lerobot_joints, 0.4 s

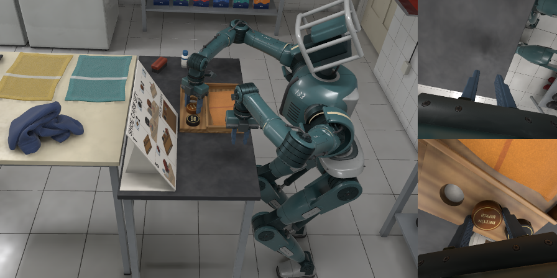R joints 99 35 -96 94 97 -82 12, 498 -127 37, 6 8 -99, -73 69 1, 55. L joints 131 48 -110 126 -61 85 -17, 333 168 126, 0 0 -100, -100 -3 0, 30. Torso joints 256. Base. Camera 518 1301 1162, -5 -74 -67, -100 2 6
{"right_j1.pos": 98.9, "right_j2.pos": 35.0, "right_j3.pos": -96.2, "right_j4.pos": 94.1, "right_j5.pos": 96.7, "right_j6.pos": -82.5, "right_j7.pos": 12.2, "right_grip.pos": 50, "left_j1.pos": 131.4, "left_j2.pos": 47.8, "left_j3.pos": -110.1, "left_j4.pos": 125.7, "left_j5.pos": -61.4, "left_j6.pos": 84.6, "left_j7.pos": -16.7, "left_grip.pos": 27, "t1.pos": 255.7, "forward.pos": 0.0, "left.pos": 0.0, "turn_left.pos": 0.0}

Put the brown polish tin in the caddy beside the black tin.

{"right_j1.pos": 98.9, "right_j2.pos": 35.0, "right_j3.pos": -96.1, "right_j4.pos": 94.1, "right_j5.pos": 96.8, "right_j6.pos": -82.5, "right_j7.pos": 12.2, "right_grip.pos": 61, "left_j1.pos": 131.4, "left_j2.pos": 47.8, "left_j3.pos": -110.1, "left_j4.pos": 125.7, "left_j5.pos": -61.4, "left_j6.pos": 84.6, "left_j7.pos": -16.7, "left_grip.pos": 27, "t1.pos": 255.7, "forward.pos": -0.1, "left.pos": 0.0, "turn_left.pos": 0.0}
